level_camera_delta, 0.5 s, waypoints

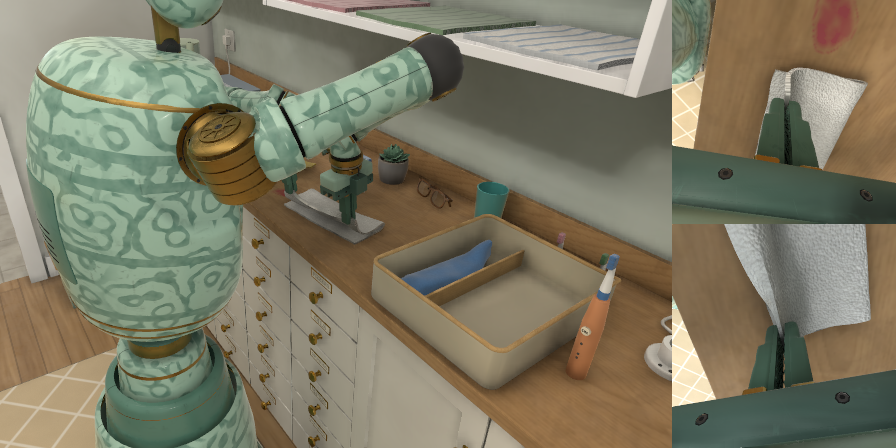R 44 544 995, 8 99 8, 73 -11 68, 4. L -92 544 1134, 12 99 11, 72 -16 68, 3. Base. Camera 600, 2 49 87, 100 -3 0

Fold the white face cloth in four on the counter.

R521474516499495502496 L520474512494496505499
